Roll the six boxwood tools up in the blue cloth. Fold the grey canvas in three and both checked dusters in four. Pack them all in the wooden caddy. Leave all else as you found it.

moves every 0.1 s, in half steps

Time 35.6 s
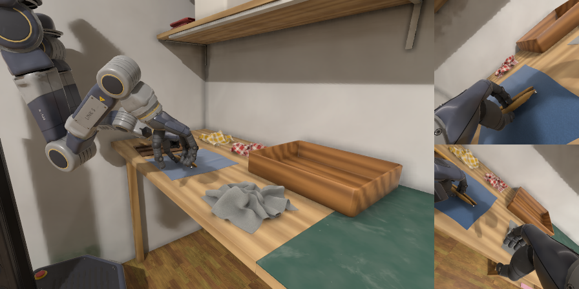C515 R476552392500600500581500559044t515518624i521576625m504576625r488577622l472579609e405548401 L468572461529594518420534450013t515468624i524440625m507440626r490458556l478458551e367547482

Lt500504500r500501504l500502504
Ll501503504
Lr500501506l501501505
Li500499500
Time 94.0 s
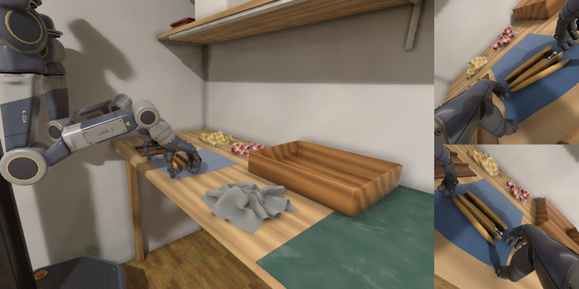C515 R474575433501600501576498565053t515513625i521580625m504581625r487581621l472583609e389550384 L443575475501600501415501447053t515487624i523420625m506419625r490459566l479461560e348550481

R498500499
hold
Rt501499500
Rt501501500
Rt501502500
Rt501503500 Lt500498500i500502500m500502500
Rt501504500 Lt500489500i500511500m500511500
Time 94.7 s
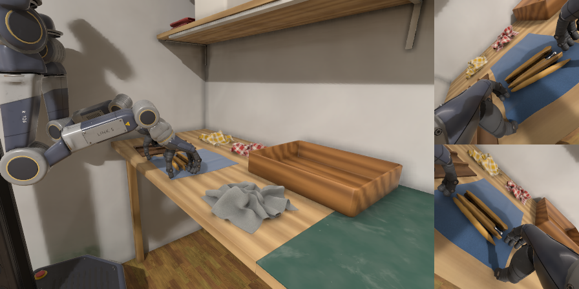C515 R474575433501600501576499565057t515508624i521580625m504581625r487581621l472583609e389550384 L443575475501600501415501447053t515487624i523420625m506419625r490459566l479461560e348550481

Rt501504500 Lt500488500i500512500m500512500
Rt500504500 Lt500489500i500510500m500510500
Rt500504500 Lt500496500i500501500m500501500r500500499
Lt501493498i500503499m500503499r500500497l500500497
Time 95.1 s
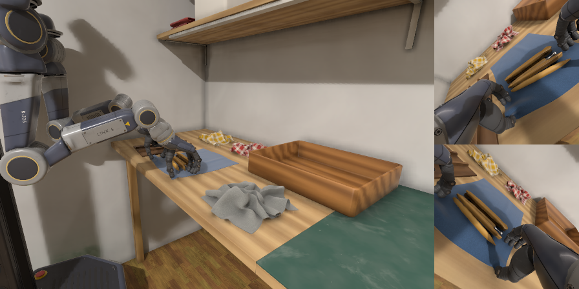C515 R474575433501600501576499565054t515512624i521580625m504581625r487581621l472583609e389550384 L443575475501600501415501447029t515476624i523432625m506431625r490459566l479461560e348550481

Rt500503500 Lt501490498i500504499m500504499l501500497
Lr500500497
Li500503500m500503499r500500497l501499497
Lt500497500i500503500m500503500r500500497
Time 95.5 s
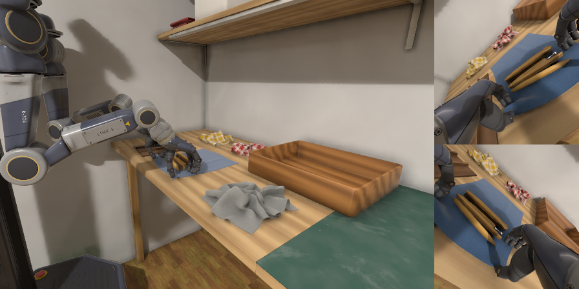C515 R474575433501600501576499565052t515514624i521580625m504581625r487581621l472583609e389550384 L443575475501600501415501447016t516467623i523435624m506435624r490459563l479461556e348550481

Lt499500500i500502500m500502500r500500497
Lt499502501r500500497l500500498
Li500500501r500499498l500499498
Lt500503501m500500501l500500499
Rt499500500 Lr500499501l500500501
Lr500500503l500501503
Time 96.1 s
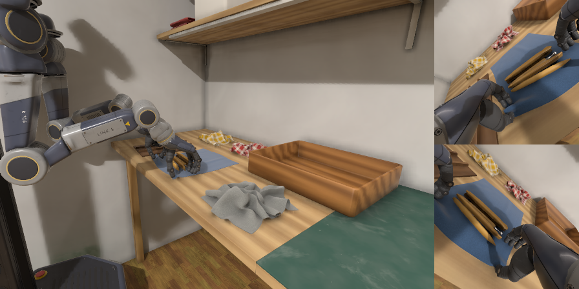C515 R474575433501600501576499565052t515514624i521580625m504581625r487581621l472583609e389550384 L443575475501600501415501447017t515469624i524437625m506437625r490459559l479460553e348550481

hold
Lr500501503l500501503
hold
Lr500500502
Ll500500501
Rt500499500 Lt500501500
